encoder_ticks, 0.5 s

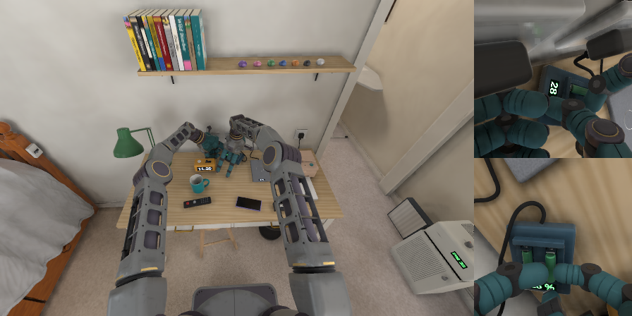R joints -5 76 10 42 -33 56 -129, 987 -25 42, 21 7 -97, -85 50 -15, 5, tips 0 -21 208, 37 155 215, 0 13 210, -37 155 215. L joints 12 80 25 34 -7 55 69, 1019 37 53, 24 -59 -77, -28 -80 53, 0, tips 0 0 232, 37 -18 173, 0 -18 174, -37 -18 173. Torso joints 34. Camera 60 -3 988, 69 -3 -72, -5 -100 0
1997,2913,2166,2522,1670,2681,577,5,0,-21,208,37,155,215,0,13,210,-37,155,215,2181,2963,2337,2430,1966,2675,2833,0,0,0,232,37,-18,173,0,-18,174,-37,-18,173,34

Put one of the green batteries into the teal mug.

1988,2881,2171,2526,1676,2711,575,0,0,-15,205,37,143,223,0,3,205,-37,137,227,2179,2967,2334,2427,1963,2672,2834,0,0,-5,230,37,-18,174,0,-18,174,-37,-18,174,34
